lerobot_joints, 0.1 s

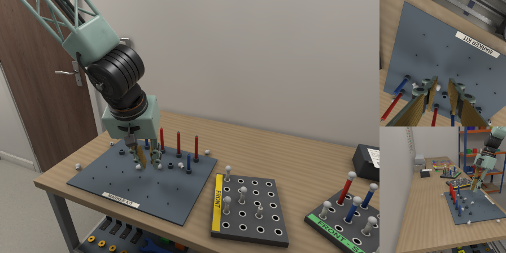R joints 18 29 116 37 36 65, 721 -100 93, 18 31 -93, -91 40 -5, 28. Torso joints 77. Base. Camera 639 -701 547, 30 82 -48, 94 -33 1
{"j1.pos": 17.9, "j2.pos": 29.2, "j3.pos": 116.0, "j4.pos": 36.6, "j5.pos": 35.6, "j6.pos": 65.2, "grip.pos": 16, "t1.pos": 76.6, "forward.pos": 0.0, "left.pos": 0.0, "turn_left.pos": 0.0}

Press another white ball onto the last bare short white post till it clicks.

{"j1.pos": 22.0, "j2.pos": 30.4, "j3.pos": 120.5, "j4.pos": 54.6, "j5.pos": 40.6, "j6.pos": 46.9, "grip.pos": 16, "t1.pos": 76.5, "forward.pos": 0.1, "left.pos": -0.1, "turn_left.pos": 0.0}
